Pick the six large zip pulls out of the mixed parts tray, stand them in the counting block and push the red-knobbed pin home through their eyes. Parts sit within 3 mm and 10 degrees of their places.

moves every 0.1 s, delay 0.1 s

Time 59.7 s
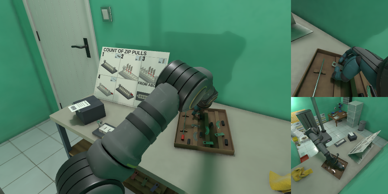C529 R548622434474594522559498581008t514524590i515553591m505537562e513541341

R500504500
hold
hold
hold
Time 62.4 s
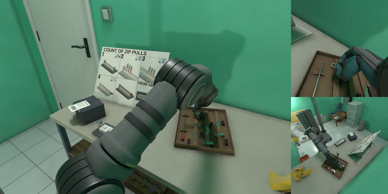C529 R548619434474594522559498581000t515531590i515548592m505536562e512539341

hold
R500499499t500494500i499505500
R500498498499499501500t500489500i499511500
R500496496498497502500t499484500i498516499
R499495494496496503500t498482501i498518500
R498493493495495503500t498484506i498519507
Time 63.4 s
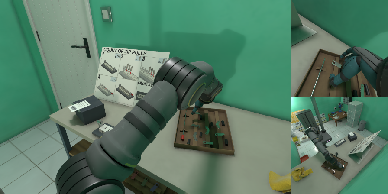C529 R546615430467594511551508585047t513499603i512581604m505537562e512538340

R499501495497496503500
R499506498498498502500i500502500
R500510499499499501500
R500510499
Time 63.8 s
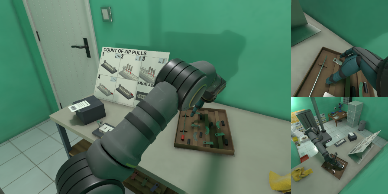C529 R546616428464593506547513587052t513495605i512583605m505537562e513540341

R500507500
R500504500
R499501499
R498500496
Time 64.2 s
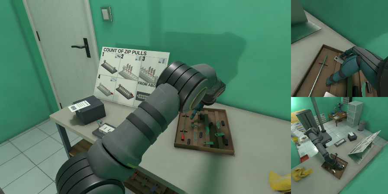C529 R546619428464593505547513587052t513495605i513583605m505537562e513541341

R496499493
R496499492
R496499492
R497500494
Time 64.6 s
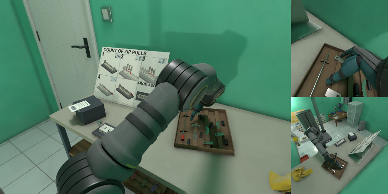C529 R545618426464593505547513587052t513495605i513584605m505537562e513538339

R498500496
R500495498
R501486501
R502483502
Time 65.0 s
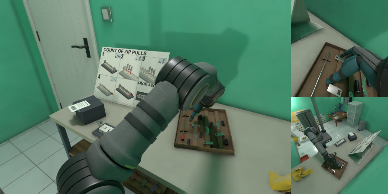C529 R544618424464593505547513587052t513495605i513584605m505537562e513537338

R501489501
hold
hold
hold
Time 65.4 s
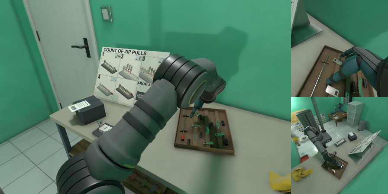C529 R544614425464593505547513587052t513495605i513584605m505537562e512536338

R502501504502500499500t500503499i500494496
R504502508504500497500t500507495i500488489
R506504511507500496500t499511489i500487486
R506504512508500496500t500511487i501490489
R506504511507500496500t500510489i501490495
